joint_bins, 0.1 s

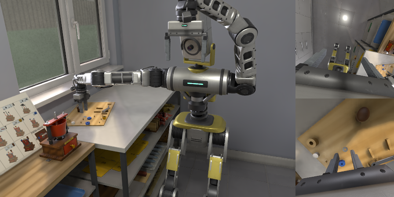R joints 96 59 99 68 82 78 -36, 35 -728 59, 0 0 -100, -100 0 0, 36. L joints 147 -3 -116 43 -32 115 -134, 404 13 485, 0 0 -100, 0 -100 0, 110. Torso joints 360. Base. Camera 1202 189 624, -88 -35 -33, -36 93 -3

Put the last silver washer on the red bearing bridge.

128 128 128 128 128 128 128 84 128 128 128 128 128 128 128 255 128 128 128 128
